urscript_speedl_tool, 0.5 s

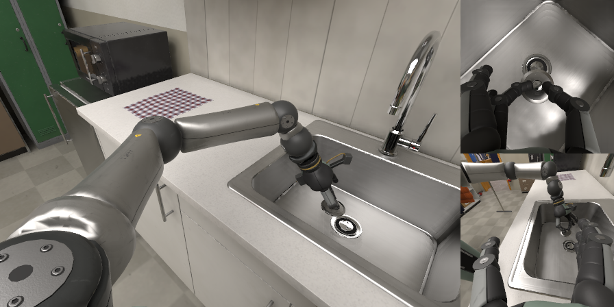R 405 286 253, -79 36 50, 54 4 84, 126, tips 0 -75 145, 23 74 147, 0 74 147, -23 74 147. L 293 530 508, 56 82 -6, -9 -1 -100, 15, tips 0 18 144, 23 -79 145, 0 -15 146, -23 -79 145. Camera 1374, 0 58 81, 100 0 0

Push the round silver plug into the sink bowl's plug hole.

speedl(in_tool([0.000, 0.000, 0.000, 0.00, 0.00, 0.00]), a=5) # right
rq_move(0) # right
set_thumb([0.000, 0.000, 0.000]) # right
set_index([0.000, 0.000, 0.000]) # right
set_middle([0.000, 0.000, 0.000]) # right
set_ring([0.000, 0.000, 0.000]) # right
speedl(in_tool([0.024, 0.001, 0.068, 0.00, 0.00, 0.00]), a=5) # left
rq_move(254) # left
set_thumb([0.000, 0.000, 0.000]) # left
set_index([0.000, 0.000, 0.000]) # left
set_middle([0.000, 0.000, 0.000]) # left
set_ring([0.000, 0.000, 0.000]) # left
